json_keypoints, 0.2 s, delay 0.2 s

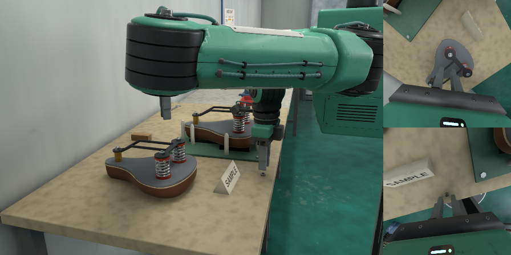R 258 133 36, 0 0 -100, -8 -100 0, 20. L 501 229 186, 0 0 -100, -63 78 0, 17. Base. Camera 118 969 414, 37 -88 -31, -93 -38 -3
{"right": {"points": [257.9, 132.0, 155.7, 259.9, 152.4, 35.8, 256.8, 112.6, 35.6]}, "left": {"points": [500.9, 229.3, 306.5, 489.4, 243.5, 186.4, 512.9, 214.4, 186.6]}, "base": [0.0, 0.0, 0.000]}

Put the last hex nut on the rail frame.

{"right": {"points": [259.0, 132.2, 137.8, 261.2, 157.3, 17.8, 257.0, 107.6, 17.7]}, "left": {"points": [500.9, 229.4, 306.4, 489.4, 243.7, 186.4, 512.9, 214.6, 186.4]}, "base": [0.1, 0.0, 0.000]}
